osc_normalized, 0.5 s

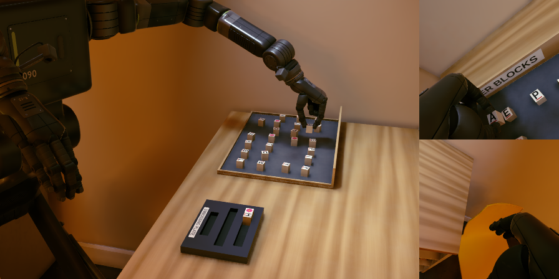R 412 -250 245, 0 0 -100, 100 0 0, 96, tips 15 -12 123, 21 106 124, 4 106 125, -13 107 122, -28 104 102. L 471 593 73, 0 0 -100, -92 -40 0, 5, tips 15 -31 124, 16 -58 125, 6 -44 68, -9 -40 60, -20 -39 54. Base. Camera 1027 -663 619, -54 74 -41, 81 59 0

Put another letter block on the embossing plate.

[0.002, -0.002, -0.001, 0.000, 0.000, 0.000, -1.00, 0.000, 0.000, 0.000, 0.000, 0.000, 0.000, 0.000, 0.000, 0.000, 0.000, 0.000, 0.000, 0.000, 0.000, 0.000, 0.130, -0.725, 0.011, 0.000, 0.002, -0.017, 1.00, 0.000, 0.000, 0.000, 0.000, 0.000, 0.000, 0.001, -0.001, -0.026, 0.001, 0.001, -0.011, -0.006, -0.007, -0.014, 0.000, 0.000, 0.000]
